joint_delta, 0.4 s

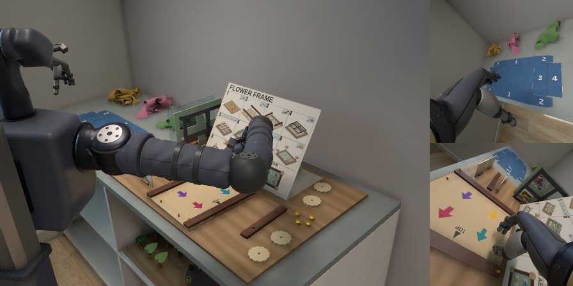R joints 110 101 -115 103 116 -64 -56, 384 -467 76, -4 1 -100, 63 78 -2, 33, tips 15 22 124, 23 71 126, 6 71 125, -10 40 66, -21 39 60. L joints 90 43 -59 97 65 -97 45, 596 216 300, 0 0 -100, -100 0 0, 96, tips 15 12 123, 21 -106 124, 4 -106 125, -13 -107 122, -28 -104 102. Torso joints 622. Base. Camera -721 -634 748, 88 18 -44, 18 -98 -5

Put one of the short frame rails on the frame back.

R492619543474506401370501t500499500r500500500l500500500 L499500500501499501501500 B500500500
